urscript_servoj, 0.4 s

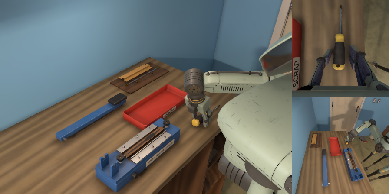R joints 82 104 -83 134 84 -100 -55, 586 -179 28, 12 -40 -91, -96 -28 0, 50. Torso joints 604. Base. Camera -90 548 793, 68 -45 -57, -53 -85 4
servoj([1.4360, 1.8083, -1.4534, 2.3380, 1.4656, -1.7413, -0.9680])
rq_move(148)
set_torso([0.604])
set_base([0.000, 0.000, 0.0000])

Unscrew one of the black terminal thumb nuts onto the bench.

servoj([1.4453, 1.8427, -1.3691, 2.3129, 1.5417, -1.7745, -0.9993])
set_base([0.000, 0.000, -0.0001])
